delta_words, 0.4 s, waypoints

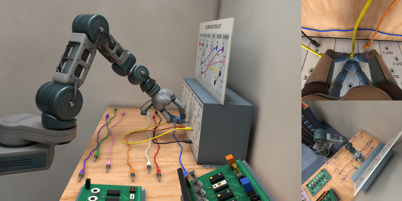R 154 348 1175, 74 67 8, 39 -53 76, 10, tips 0 -19 156, 18 0 156, 0 10 152, -10 0 152. Base. Camera 447, 1 23 97, 100 -6 0

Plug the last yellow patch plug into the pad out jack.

R right 17 up 1 tipright 4 close 10t500520489i470500481m500480486r520500486 B500500500
